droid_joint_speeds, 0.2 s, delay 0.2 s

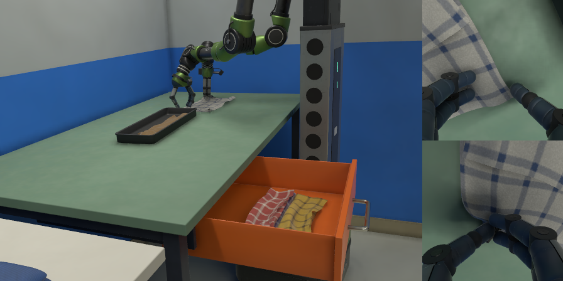R joints -15 5 82 -37 -77 -96, 519 -162 832, 4 7 -100, -47 88 5, 0, tips 0 -6 143, 12 4 146, -12 7 145. L joints -25 8 77 -39 -82 -91, 507 92 828, 0 -2 -100, 52 86 -2, 40, tips 0 29 146, 12 -28 147, -12 -28 147. Torso joints 743. Base. Camera -527 1688 1204, 47 -84 -28, -88 -47 -5

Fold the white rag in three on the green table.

[0.00, 0.00, 0.00, 0.00, 0.00, 0.00, 1.00, 0.000, 0.000, 0.000, 0.000, 0.000, 0.000, 0.000, 0.000, 0.000, -0.02, 0.05, -0.09, 0.00, 0.02, 0.04, 0.68, 0.000, 0.000, 0.000, 0.000, 0.000, 0.000, 0.000, 0.000, 0.000, 0.000, 0.000, 0.000, 0.00]
